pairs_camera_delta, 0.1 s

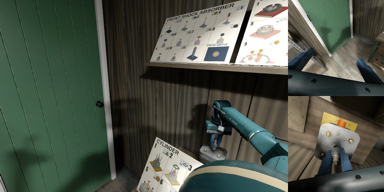R 369 250 670, 0 96 29, -98 -6 20, 20. L -468 199 13, -20 26 94, 91 41 7, 110. Base. Head -50 17. Camera 692, 0 -96 -29

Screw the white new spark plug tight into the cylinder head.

R: position x=+0 y=+3 z=+1 grip=-19 | L: position x=+0 y=+0 z=+0 | base forward=+0 left=+0 turn_left=+0.0
